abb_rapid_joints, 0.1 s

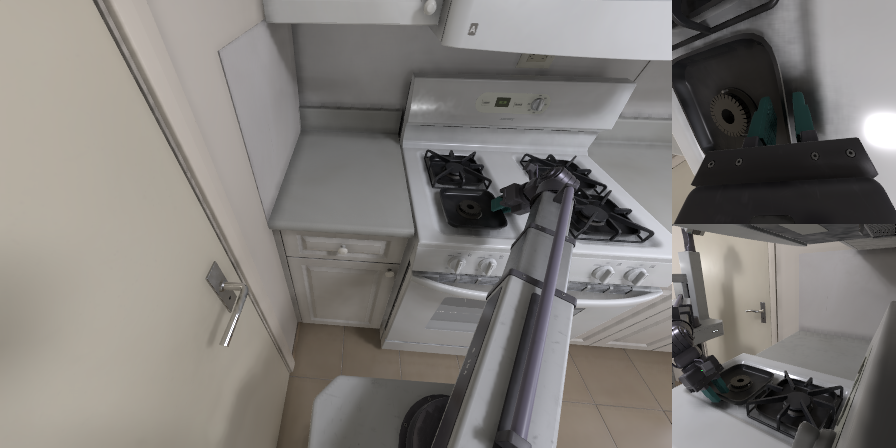R joints 33 127 126 27 -76 -33, 677 -315 931, 44 23 -87, 0 -96 -26, 23. Torso joints 620. Camera 34 175 1500, 68 5 -73, 7 -100 0
MoveAbsJ [33.2,127.0,125.5,26.9,-75.9,-32.7], vmax, fine, tool0;
g_MoveTo 23.1;
Set_torso [619.8];

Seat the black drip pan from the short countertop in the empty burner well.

Set_torso [623.2];
